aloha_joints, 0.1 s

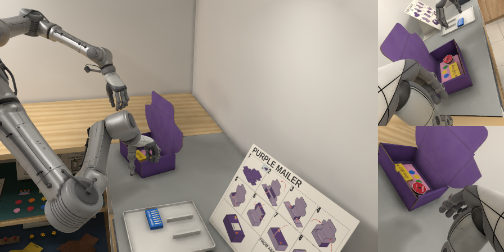R joints 22 48 -49 129 25 -69 40, 518 -157 128, 0 1 -100, 87 50 0, 92, tips 10 -3 134, 25 105 135, 7 105 135, -11 106 131. L joints 57 77 -74 112 104 -38 -37, 570 297 176, 0 0 -100, -31 95 0, 28, tips 15 -28 134, 25 -73 135, 7 -73 135, -11 -73 132. Torso joints 835. Base. Camera 130 -1231 817, 43 80 -43, 89 -46 3
[0.991, 1.338, -1.286, 1.949, 1.811, -0.670, -0.645, 0.27, 0.015, -0.028, 0.134, 0.025, -0.073, 0.135, 0.007, -0.073, 0.135, -0.011, -0.073, 0.132, 0.388, 0.831, -0.862, 2.244, 0.433, -1.204, 0.703, 0.89, 0.010, -0.003, 0.134, 0.025, 0.105, 0.135, 0.007, 0.105, 0.135, -0.011, 0.106, 0.131, 0.835, 0.000, 0.000, 0.000]

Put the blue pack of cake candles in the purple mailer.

[0.991, 1.337, -1.286, 1.949, 1.810, -0.671, -0.644, 0.28, 0.015, -0.028, 0.134, 0.025, -0.073, 0.135, 0.007, -0.074, 0.136, -0.011, -0.073, 0.132, 0.306, 0.856, -0.808, 2.276, 0.352, -1.261, 0.814, 0.89, 0.009, -0.003, 0.134, 0.025, 0.104, 0.135, 0.007, 0.105, 0.135, -0.011, 0.106, 0.131, 0.835, 0.000, 0.000, 0.000]
